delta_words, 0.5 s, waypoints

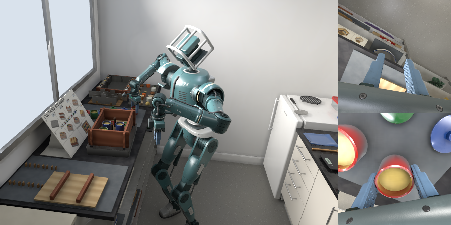R -203 990 2029, 0 100 0, -60 0 80, 55. L -11 751 1221, 0 100 0, 20 0 -98, 34. Base. Camera 1838, 3 44 90, 100 -6 0

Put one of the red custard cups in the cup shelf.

R left 6 up 53 near 9 tipaway 0 close 9 L right 0 B500500500
